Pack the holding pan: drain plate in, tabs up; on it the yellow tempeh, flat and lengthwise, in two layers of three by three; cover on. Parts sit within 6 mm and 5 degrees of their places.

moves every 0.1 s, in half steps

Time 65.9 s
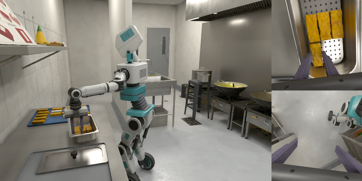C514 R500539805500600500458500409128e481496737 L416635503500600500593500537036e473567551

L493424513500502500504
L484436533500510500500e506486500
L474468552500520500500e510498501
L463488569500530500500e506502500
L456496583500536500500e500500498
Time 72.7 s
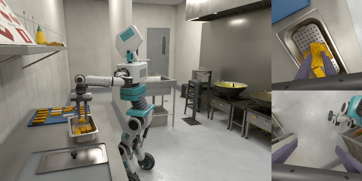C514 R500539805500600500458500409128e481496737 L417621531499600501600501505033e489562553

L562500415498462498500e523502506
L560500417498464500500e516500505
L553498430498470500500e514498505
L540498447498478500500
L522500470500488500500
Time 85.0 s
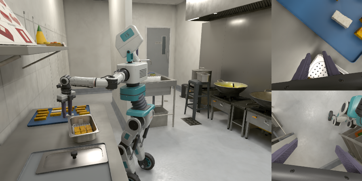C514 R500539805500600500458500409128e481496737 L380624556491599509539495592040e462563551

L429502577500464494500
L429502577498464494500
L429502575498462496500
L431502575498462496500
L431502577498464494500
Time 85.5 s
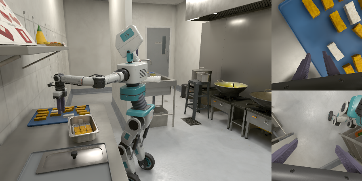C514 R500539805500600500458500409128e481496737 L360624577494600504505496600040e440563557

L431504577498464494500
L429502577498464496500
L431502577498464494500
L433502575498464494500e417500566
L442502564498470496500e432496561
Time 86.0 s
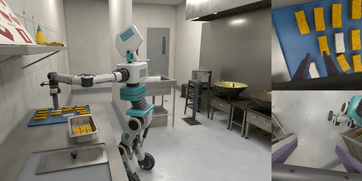C514 R500539805500600500458500409128e481496737 L342625598499600501472499596040e416564573

L455500547498478498500e451498550
L476500526498488500500e474500528
Le494500506
hold
hold
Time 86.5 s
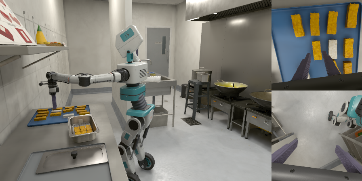C514 R500539805500600500458500409128e481496737 L338625603500600500464500593040e409564580

L498524502500504500500
L498548502500506500500
L500556500
L500548500500502500500
L500532500
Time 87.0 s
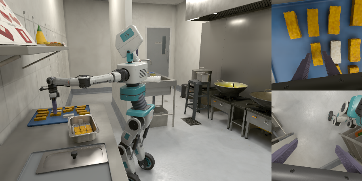C514 R500539805500600500458500409128e481496737 L338637603500600500467500594040e409567580

L500516500
L500506500
hold
L500500500500500500497
hold
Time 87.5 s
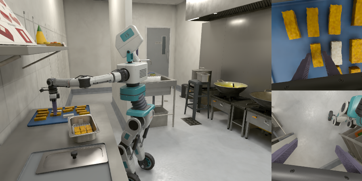C514 R500539805500600500458500409128e481496737 L337638603500600500467500594039e409567580

hold
L500500500500500500497
hold
L500500500500500500497
hold
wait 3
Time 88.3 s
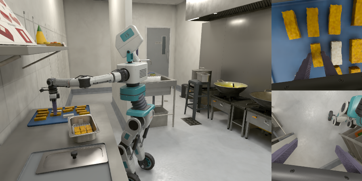C514 R500539805500600500458500409128e481496737 L337638603500600500467500595033e409567580

L500460500
L504422498
L519418483500504502500
L536438467500510500500
L538464465500520498500
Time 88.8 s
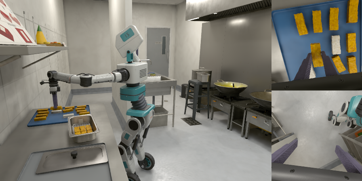C514 R500539805500600500458500409128e481496737 L343622598499600500473500596033e413563576

L532484470500532498500
L536494467500536500500
L543496459500536500500
L549498452500538500500
L551500452502538498500
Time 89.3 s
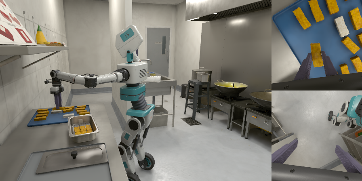C514 R500539805500600500458500409128e481496737 L352620589499600500503501600033e424563566

L553502452500536498500
L553500450500536500500
L553500450500536500500
L553500450500536498500
L553500450500536498500e554502476
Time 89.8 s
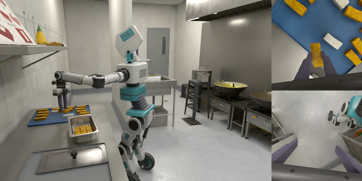C514 R500539805500600500458500409128e481496737 L368620574499600500540500591033e439562557

L553500450500536498500e557504478
L553500450500538500500e557504480
L553500452500538500500e557504484
L553500452500536498500e555504488
L553500450500536498500e553504490
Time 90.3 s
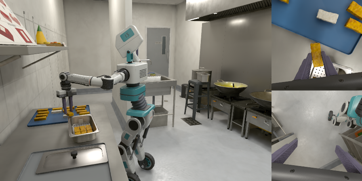C514 R500539805500600500458500409128e481496737 L383620560500600500569500572033e455564552

L553500450500536500500e554502492
L553500450500536500500e552500496
L553500450500538498500e550500496
L551500452500536498500e548504501
L543500459500530500500
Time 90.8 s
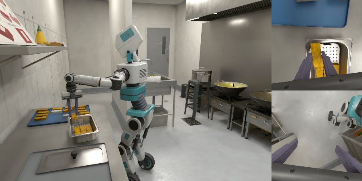C514 R500539805500600500458500409128e481496737 L396620547500600500589500545033e470564551

L534500468500524500500
L519500481498514498500
L506498494
hold
L500500502500500500500
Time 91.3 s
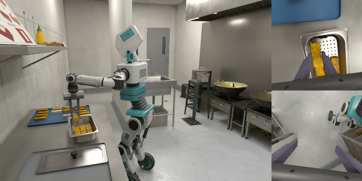C514 R500539805500600500458500409128e481496737 L400620543500600500593500537033e474564551

L500506500
L500532500
L500560500
L500566500e506512502
L500554498e500512500
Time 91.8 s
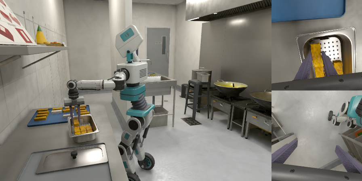C514 R500539805500600500458500409128e481496737 L400632543500600500593500536033e474565551

L500534500e500504500
L500516500500500500504e500502500
hold
hold
hold
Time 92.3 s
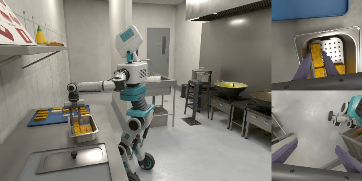C514 R500539805500600500458500409128e481497737 L400636543500600500593500537037e474566551

hold
hold
L500460500
L496422502500498502504
L479428512500492502500e480498499
L459454519502484502500
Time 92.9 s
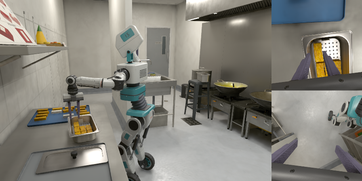C514 R500539805500600500458500409128e481496737 L397623545499600500591501540041e473565551

L447478522502474502500
L446494524502466504500
L440500526502464506500
L436502529502462506500
L432504529502462506500
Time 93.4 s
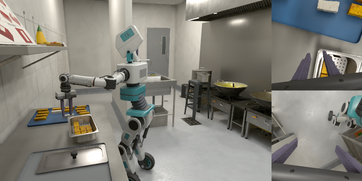C514 R500539805500600500458500409128e481496737 L381621552495600502573503568041e460564552

L430504529503464508500
L430504531501464508500
L432504531500462506500
L432502529502462506500
L430502527503464508500
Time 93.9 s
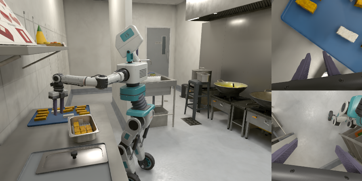C514 R500539805500600500458500409128e481496737 L362622560489599501545505589041e445563555

L432502529503464508500
L432504529503462508500
L432504529502462506500
L430504529502464506500
L430502529501464508500
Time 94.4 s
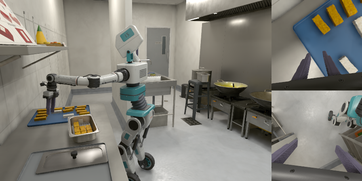C514 R500539805500600500458500409128e481496737 L343623568484599498511504599041e430563562

L432502529501464508500
Re502500500 L432502529503464508500e445496540
L432504527502462506500e445496544
L432502527502462506500e444498552
L434504527500464506500e446500556
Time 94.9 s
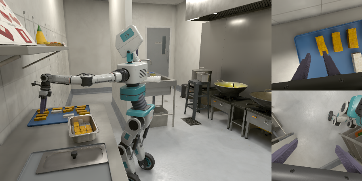C514 R500539805500600500458500409128e481496737 L324624576480598494476501597041e414563574

L444502524500470506500e458498551
L457502519500478506500e467496540
L476500508500488504500
hold
L500500498
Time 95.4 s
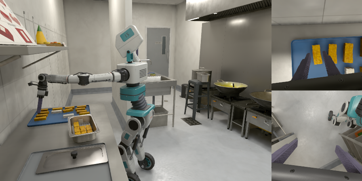C514 R500539805500600500458500409128e481496737 L316624579478597491462500593041e406562584

L500500500500500500500
hold
hold
L500524498
L500548498
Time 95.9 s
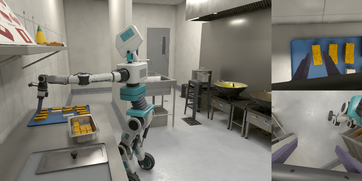C514 R500539805500600500458500409128e481496737 L316628579478597491462500593041e406563584

L500556498
L498548500
L500532502
L500516502
L500506500
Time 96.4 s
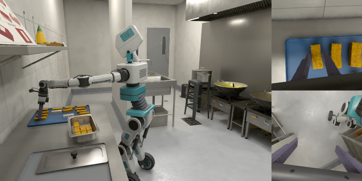C514 R500539805500600500458500409128e481496737 L316637579478597491462500593041e406567584

hold
hold
L500500500500500500497
hold
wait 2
L500500500500500500497
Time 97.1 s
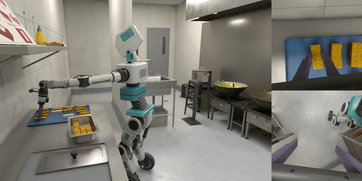C514 R500539805500600500458500409128e481496737 L316637579478597491462500593035e406567584

hold
L500500500500500500497
hold
hold
L500500500500500500497
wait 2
L500458500
L506420498500502500500
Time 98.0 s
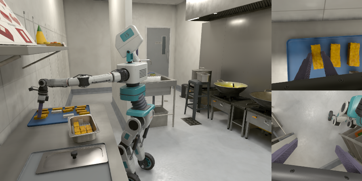C514 R500539805500600500458500409128e481496737 L316631579478597491463500593033e406566584

L529416492500504500500
L549438484500510500500
L553464484500522500500
L551486486500532500500
L561496486500538498500
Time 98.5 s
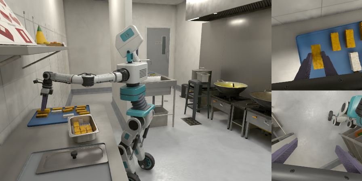C514 R500539805500600500458500409128e481496737 L329620576476597495481500598033e418562571

L573500481500538498500
L581500476502538500500
L583500478502538500500
L583500478500538498500
L583500478500538498500
